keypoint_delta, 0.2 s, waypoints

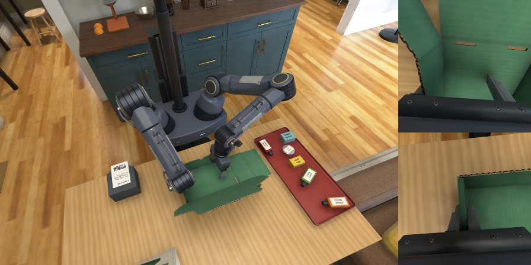R -138 870 412, -17 89 42, 94 1 35, 10. L 27 887 481, -15 99 -9, 36 -3 -93, 88. Base. Camera 901, -5 78 62, 100 6 0

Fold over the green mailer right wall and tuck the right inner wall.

R500519501489500497514499507 L500507499498502500496496509 B500500500
